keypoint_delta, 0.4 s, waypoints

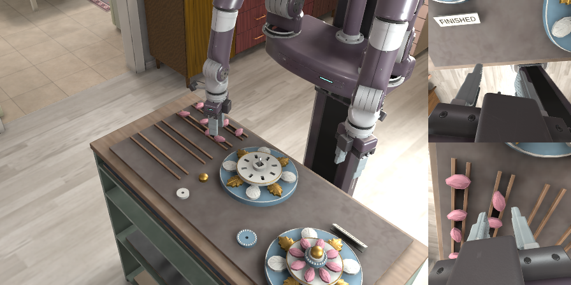R 7 894 1097, 1 100 1, -39 1 -92, 39. L 358 800 818, 0 100 0, -45 0 89, 54. Base. Camera 1834, 0 66 75, 100 0 0

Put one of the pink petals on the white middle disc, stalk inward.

R500535499500499500502499499 L500500500 B500500500
